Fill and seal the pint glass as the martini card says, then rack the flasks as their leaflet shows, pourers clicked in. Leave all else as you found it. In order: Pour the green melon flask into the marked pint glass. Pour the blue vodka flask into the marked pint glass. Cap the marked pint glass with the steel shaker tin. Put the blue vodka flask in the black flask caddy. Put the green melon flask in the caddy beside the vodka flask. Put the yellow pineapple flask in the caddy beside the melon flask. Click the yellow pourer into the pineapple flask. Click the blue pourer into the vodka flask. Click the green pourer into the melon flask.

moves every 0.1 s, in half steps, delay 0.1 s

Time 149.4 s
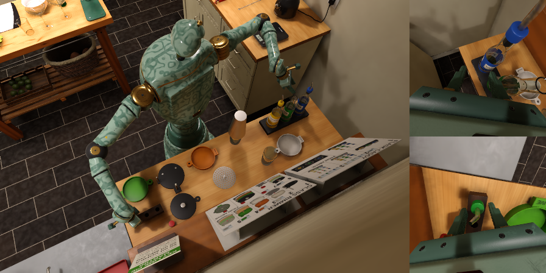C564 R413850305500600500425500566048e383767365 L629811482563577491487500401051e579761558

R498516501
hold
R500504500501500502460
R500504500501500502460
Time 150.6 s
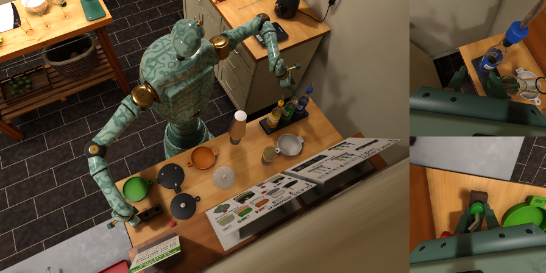C564 R413844305500600499425500566029e382766365 L629811482564577491487500401051e579761557

R500478500
hold
hold
hold
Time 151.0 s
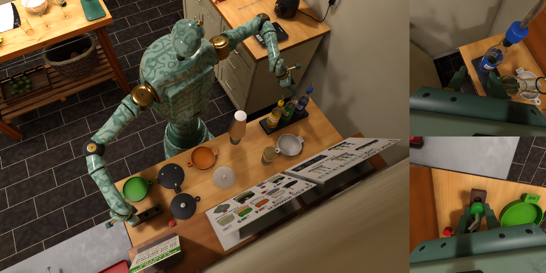C564 R413840305500600500425500566029e381765366 L629811482563577491487500401051e579761558

R511494506500494500500
R524486511500486500500
R542474523500476500500
R563466536502466499500
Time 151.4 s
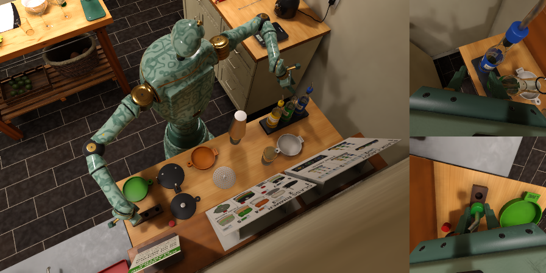C564 R417838307500600500420500560029e380764366 L629811482563577491487500401051e579761558

R577460544502458499500e506486493
R587456546502454499500e513488490
R590454549502452499500
R586456551502452499500
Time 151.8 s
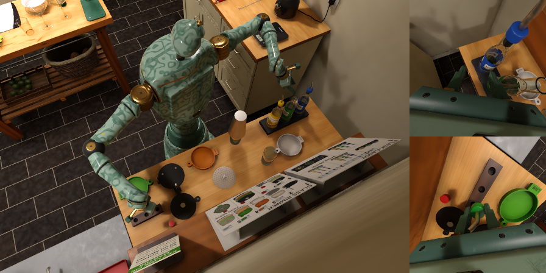C564 R434829316500600500405500532029e381762365 L629811482564577491487500401051e579761558

R588454550502452499500
R590454549502450499500
R590454549502450499500
R587456548502452499500
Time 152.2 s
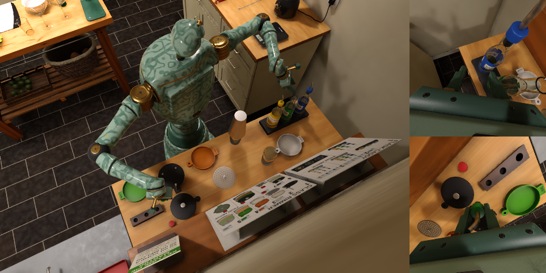C564 R451820326500600500400500500029e388762361 L629811482564577491487500401051e579761558

R588454550500452500500
R590454549500452500500
R590454549502452499500e570480475
R588454550502452499500
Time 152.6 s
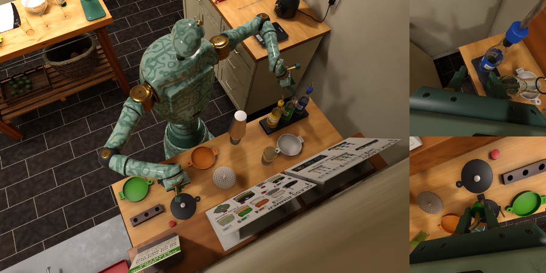C564 R472809337499600500408499460029e401760355 L629811482564577491487500401051e579761557

R586454551501452497500
R588454550501452497500
R587456548502452499500 L498500501
R587456548502452499500
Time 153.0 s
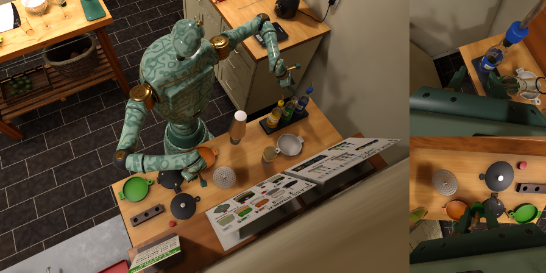C564 R492799348500600500429500429029e418755351 L629811482564577491487500401051e579761558

R588454550501452497500
R586454551499454498500
R586454551499452498500
R588454550501452497500
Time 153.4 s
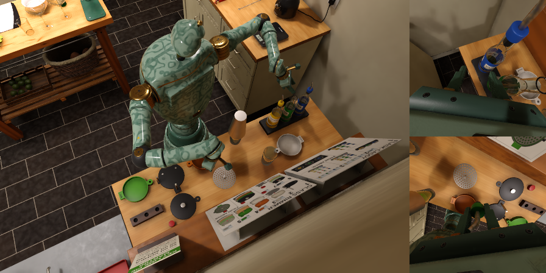C564 R511789359499600500459500409029e438750352 L629811482564577492487500401051e579761558

R585456549501452497500
R585456549499452498500
R586454551499452498500
R585456549501454497500
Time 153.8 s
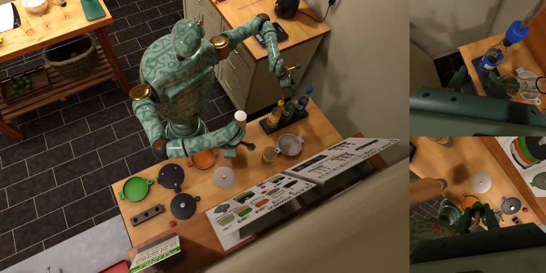C564 R530779369499600500495500400029e459745359 L629811482563577492487500401051e579761558

R579458545501456497500
R568464539499462498500
R548474527498472496500
R530482515498484496500
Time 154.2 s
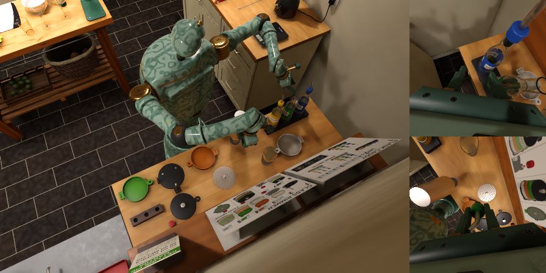C564 R547771379499600501526501403029e478741372 L629812482563577491487500401051e579761558

R512492504499494498500
R502498499500498500500
hold
hold
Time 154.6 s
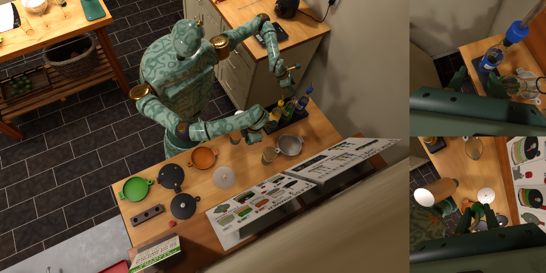C564 R550769380500600500531500405029e482740376 L629812482563577491487500401051e579761558

B500501501
R498498501 B502504508
B505509520
B508515534
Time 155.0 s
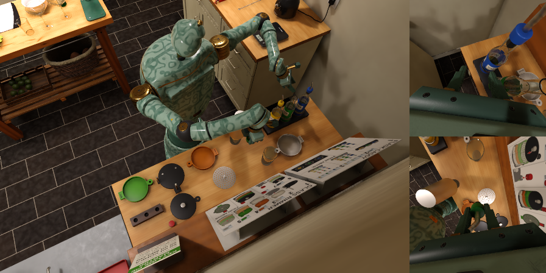C564 R551769381500600500532500405029e484740376 L630811484564577492488500401051e579761559

B510521547
B512527558
B514530565
B515532570
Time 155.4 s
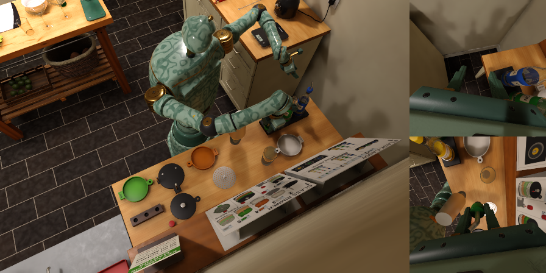C564 R577769399500600500547500412029e507740383 L638811514564577502504500400051e577761577

B515534573
B514533571
B514532568
B513528559
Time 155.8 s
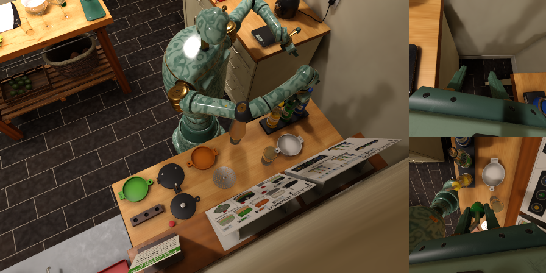C564 R607769431499600500565500424029e542740399 L641812556562577516525500403051e568761604

B511523550
B508517539
B506511525
hold
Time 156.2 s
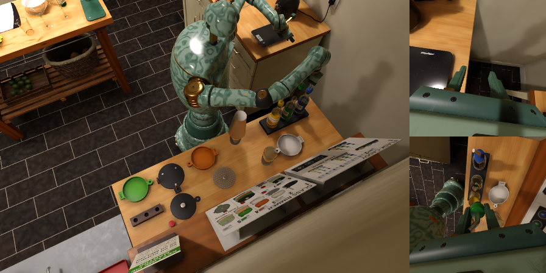C564 R621769454499600500575500434029e564740415 L639812583559577524538500408051e558761621

R498500496502500499500
hold
hold
hold
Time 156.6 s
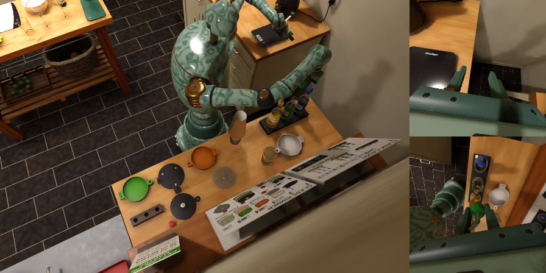C564 R622769455500600500575500434029e566740417 L638811584559577525539500408051e557761623

hold
hold
hold
hold
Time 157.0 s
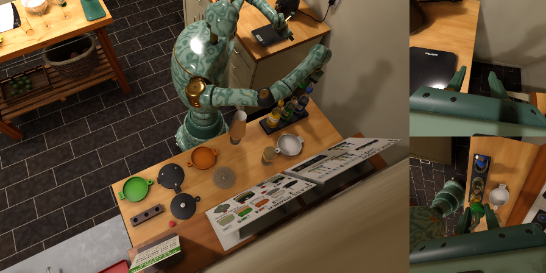C564 R622769455500600500575500434029e566740417 L638811584559577525539500408051e557761623

hold
R500510500
R501524502
R502542504
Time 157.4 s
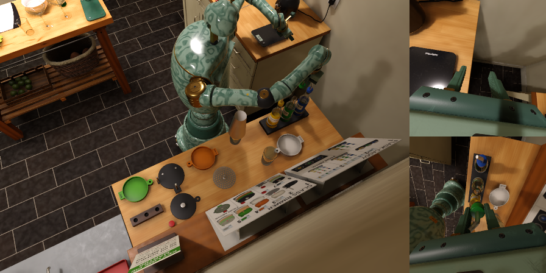C564 R622771455500600500575500434029e566741417 L638812584559577525539500408051e557761623

R500556506
R500562506
R502560504
R501544502
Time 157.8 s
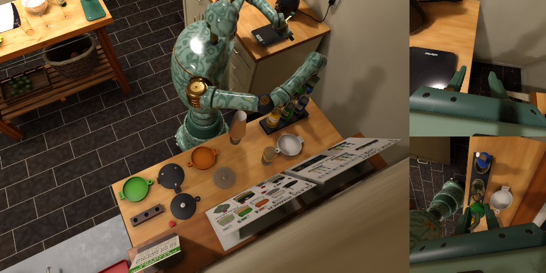C564 R623783457500600500575500434029e567749416 L638812584559577525539500408051e557761623

R499530503
R499514503
hold
R500498500
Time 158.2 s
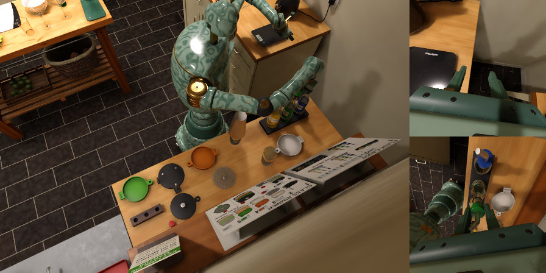C564 R623789457500600500575500434029e568755415 L638812584559577525539500408051e557761623

hold
R500500500
R498508501
R496514500
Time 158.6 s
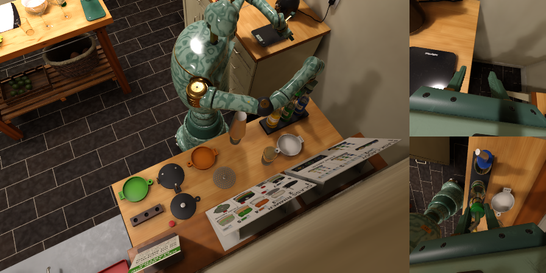C564 R623789457500600500575500434029e568755415 L638812584559577525539500408051e557761623

R497520499498502501500
R498522501
R498520501
R498516501
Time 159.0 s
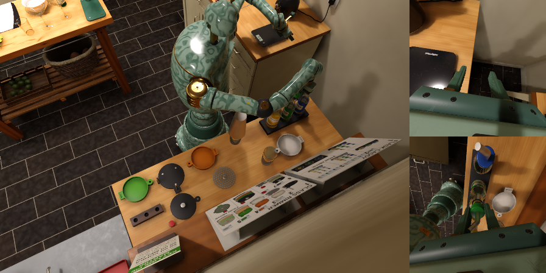C564 R623793457499600500575500434029e568758415 L638812584559577525539500408051e557761623

R499510498
hold
hold
hold
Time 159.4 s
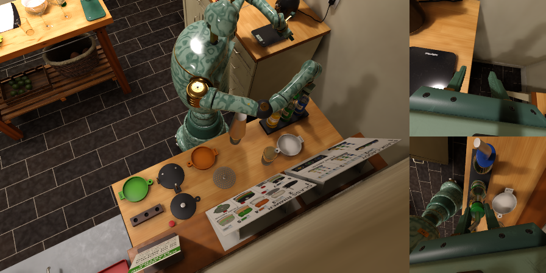C564 R623796457500600500575500434029e568759414 L638812584559577525539500408051e557761623

hold
hold
R497498499
hold
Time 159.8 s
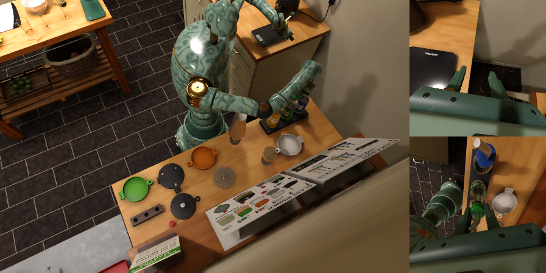C564 R623796457500600500575500434029e568759414 L638812584559577525539500408051e557761623

hold
hold
R497504499
R497510499
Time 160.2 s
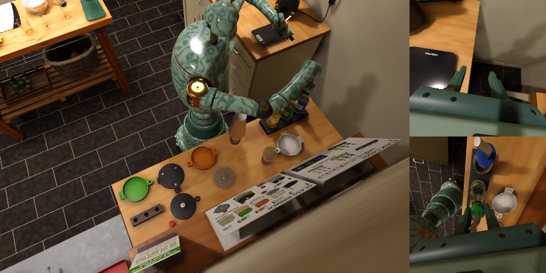C564 R623795457500600500575500434029e568759414 L638812584559577525539500408051e557761623

R500516500
R500518500
R498516501
R497518499500500500500
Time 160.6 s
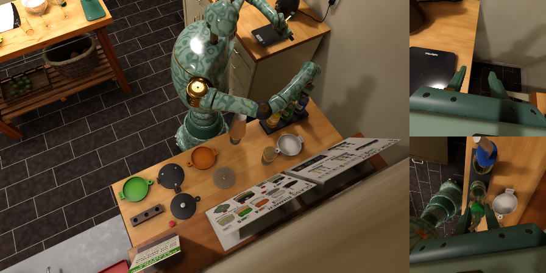C564 R623798457500600500575500434029e568761414 L638811584559577525539500408051e557761623

hold
hold
R499510498
R499500498
